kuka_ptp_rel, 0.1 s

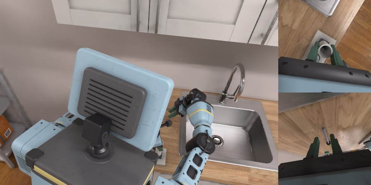R joints 96 11 -67 37 -79 88 96, 626 -81 61, -17 55 -82, -96 -30 0, 31. L joints 99 3 -79 109 -111 90 48, 366 -116 114, 20 -28 -94, -82 -57 0, 31. Torso joints 467. Base. Camera -195 -261 1040, 64 31 -70, 45 -89 2

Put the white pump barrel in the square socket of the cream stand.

L: GRIP(45.8)
